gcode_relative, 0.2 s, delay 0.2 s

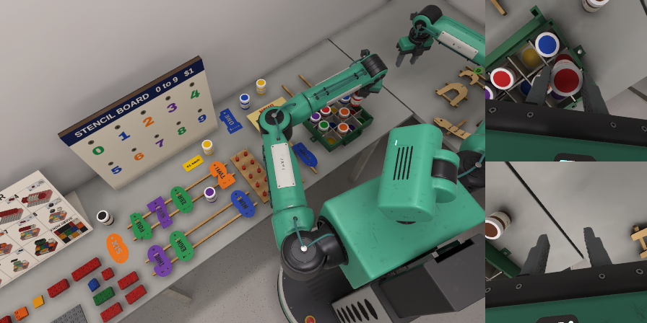R 580 -520 141, 0 0 -100, -26 -97 0, 48. L 535 -275 138, 21 -15 -97, -58 -81 0, 40. Base. Camera -45 404 1221, 43 -14 -89, -42 -90 -7

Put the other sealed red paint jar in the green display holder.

T1 G91 G1 X8.2 Y17.9 Z-0.9 A0.2 B-0.7 C0.7 S47.6
T2 G91 G1 X-1.2 Y0.5 Z-20.4 A-0.6 B-0.6 C0.5 S34.4
